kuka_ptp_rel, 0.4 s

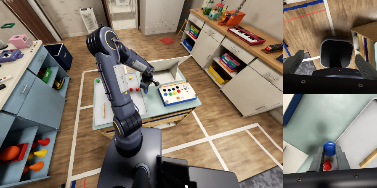R joints 44 23 -70 117 43 43 68, -4 -536 113, 0 0 -100, 45 89 0, 23. L joints -23 17 2 86 -19 86 28, 425 131 376, 0 0 -100, 0 -100 0, 110. Torso joints 473. Base. Head -83 57. Camera -20 -71 754, 7 -55 -83, -99 -12 0

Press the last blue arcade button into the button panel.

R: PTP_REL {A1 23.82, A2 6.85, A3 7.79, A4 -12.53, A5 5.18, A6 9.60, A7 -12.29}
R: GRIP(0.1)
